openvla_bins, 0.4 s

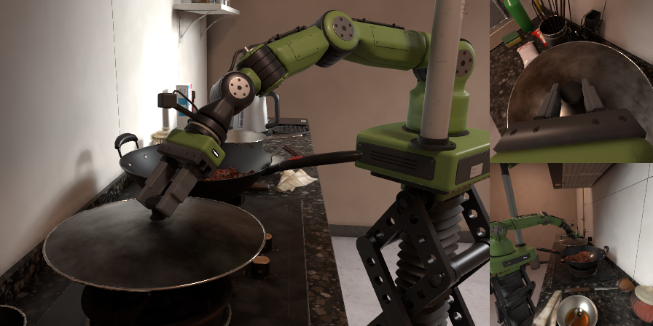R -136 60 732, -51 79 -33, -73 -20 66, 41. Camera 450, 1 -96 -27

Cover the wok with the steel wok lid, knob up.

131 69 152 128 136 129 84
